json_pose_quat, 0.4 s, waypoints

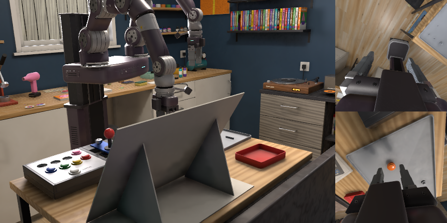R 443 -346 910, -1 -1 -100, -83 56 0, 47. L 380 191 1087, 0 0 -100, 0 -100 0, 94. Base. Camera 886 -1358 1263, -38 89 -25, 92 39 -3
{"right": {"position": [0.443, -0.346, 0.910], "rotation": [0.005, 0.469, -0.883, 0.002], "gripper": 0.047}, "left": {"position": [0.380, 0.191, 1.087], "rotation": [0.001, -1.000, 0.000, 0.001], "gripper": 0.094}, "base": [0.000, 0.000, 0.000]}

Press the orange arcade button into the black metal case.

{"right": {"position": [0.456, -0.335, 0.872], "rotation": [-0.001, 0.466, -0.885, 0.004]}, "left": {"position": [0.379, 0.190, 1.087]}}
